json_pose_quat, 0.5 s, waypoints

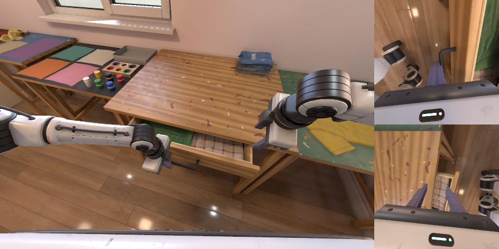R 411 -237 924, 33 -9 -94, -90 26 -34, 61. L 381 84 734, 9 -17 -98, 96 -26 13, 0. Base. Camera 145 2 1305, 64 1 -77, 1 -100 0
{"right": {"position": [0.411, -0.237, 0.924], "rotation": [0.106, -0.594, 0.785, -0.139], "gripper": 0.061}, "left": {"position": [0.381, 0.084, 0.734], "rotation": [0.095, 0.794, 0.600, -0.015], "gripper": 0.000}, "base": [0.000, 0.000, 0.000]}

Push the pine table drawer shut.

{"right": {"position": [0.412, -0.236, 0.922], "rotation": [0.105, -0.594, 0.785, -0.140]}, "left": {"position": [0.439, 0.067, 0.734], "rotation": [0.102, 0.791, 0.602, 0.030]}, "base": [-0.001, 0.000, 0.000]}
